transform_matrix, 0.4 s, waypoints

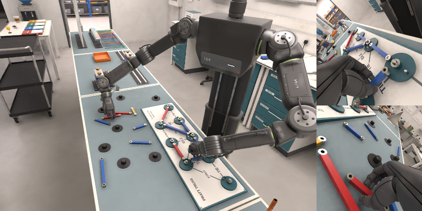R 393 -489 12, 0 0 -100, 49 87 0, 20, tips 13 23 104, 19 56 105, 5 56 105, -9 34 56, -18 33 50. L 368 80 42, 1 -3 -100, 57 82 -2, 7, tips 13 -33 105, 19 -53 106, 4 -51 106, -8 -34 56, -18 -33 50. Base. Camera 980 321 737, -66 -51 -55, -63 77 3
right matrix: -0.870 0.493 -0.002 0.393 0.493 0.870 0.004 -0.489 0.004 0.002 -1.000 0.012; gripper: 0.020; thumb: 0.013 0.023 0.104; index: 0.019 0.056 0.105; middle: 0.005 0.056 0.105; ring: -0.009 0.034 0.056; little: -0.018 0.033 0.050
left matrix: -0.820 0.572 0.008 0.368 0.571 0.820 -0.031 0.080 -0.024 -0.020 -0.999 0.042; gripper: 0.007; thumb: 0.013 -0.033 0.105; index: 0.019 -0.053 0.106; middle: 0.004 -0.051 0.106; ring: -0.008 -0.034 0.056; little: -0.018 -0.033 0.050
base: 0.000 0.000 0.000

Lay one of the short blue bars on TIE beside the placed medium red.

right matrix: -0.870 0.493 -0.003 0.393 0.493 0.870 0.003 -0.489 0.004 0.001 -1.000 0.012; gripper: 0.022; thumb: 0.012 0.022 0.105; middle: 0.005 0.057 0.105; little: -0.018 0.033 0.051
left matrix: -0.820 0.573 0.009 0.368 0.572 0.820 -0.031 0.080 -0.025 -0.020 -0.999 0.039; gripper: 0.000; thumb: 0.012 -0.052 0.097; index: 0.018 -0.046 0.104; middle: 0.004 -0.041 0.102
